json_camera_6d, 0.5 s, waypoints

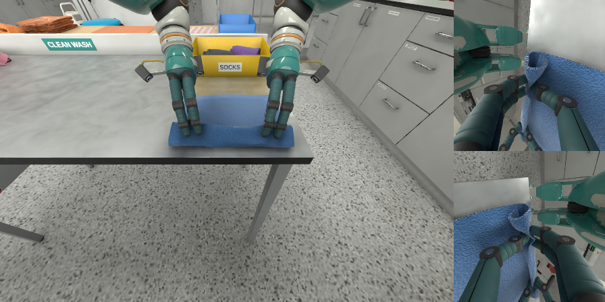R 87 -43 313, -16 98 7, -5 6 -100, 0, tips 0 -8 145, 12 7 148, -12 9 148. L -69 -47 315, 17 98 7, -5 -6 100, 0, tips 0 8 146, 12 -8 148, -12 -9 148. Base. Head 0 48. Camera 1037, 0 -67 -74
{"right": {"position": [0.087, -0.043, 0.313], "rotation": [0.985, 0.166, -0.042, -0.053, 0.060, -0.997], "gripper": 0.000, "thumb": [0.000, -0.008, 0.145], "index": [0.012, 0.007, 0.148], "middle": [-0.012, 0.009, 0.148]}, "left": {"position": [-0.069, -0.047, 0.315], "rotation": [-0.983, 0.177, -0.044, -0.055, -0.058, 0.997], "gripper": 0.000, "thumb": [0.000, 0.008, 0.146], "index": [0.012, -0.008, 0.148], "middle": [-0.012, -0.009, 0.148]}, "base": [0.000, 0.000, 0.000], "head": [0.000, 0.836]}

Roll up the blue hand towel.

{"right": {"position": [0.090, -0.047, 0.317], "rotation": [0.988, 0.154, -0.024, -0.053, 0.182, -0.982], "gripper": 0.000, "thumb": [0.000, -0.014, 0.145], "index": [0.012, 0.012, 0.146], "middle": [-0.012, 0.012, 0.146]}, "left": {"position": [-0.070, -0.051, 0.319], "rotation": [-0.986, 0.165, -0.026, -0.056, -0.179, 0.982], "gripper": 0.000, "thumb": [0.000, 0.012, 0.144], "index": [0.012, -0.011, 0.146], "middle": [-0.012, -0.012, 0.146]}, "base": [0.000, 0.000, 0.000], "head": [-0.001, 0.836]}
